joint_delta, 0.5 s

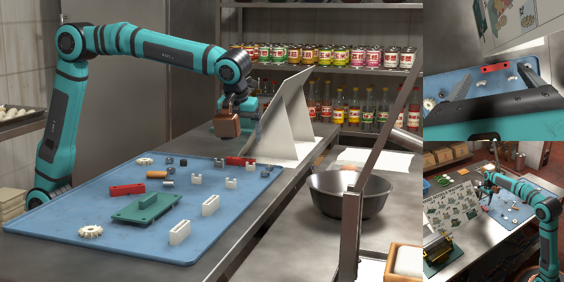R joints 1 12 88 18 83 81, 769 61 100, -3 31 -95, 100 9 0, 99. Base. Camera 1422 -1436 495, -43 87 -25, 89 45 0

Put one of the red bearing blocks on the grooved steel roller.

R500502523499475492500 B500500500
